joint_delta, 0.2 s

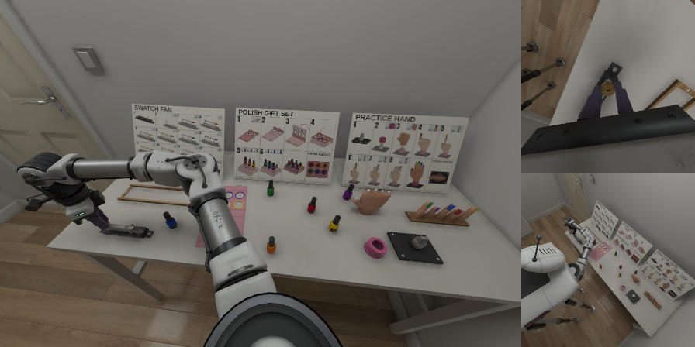R joints -29 95 -89 74 -85 92 -33, 483 563 52, -1 0 -100, 69 72 -1, 24. Torso joints 526. Base. Camera 252 13 544, 73 11 -67, 15 -99 0

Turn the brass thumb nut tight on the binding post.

R503505491506505491771476 B500500500
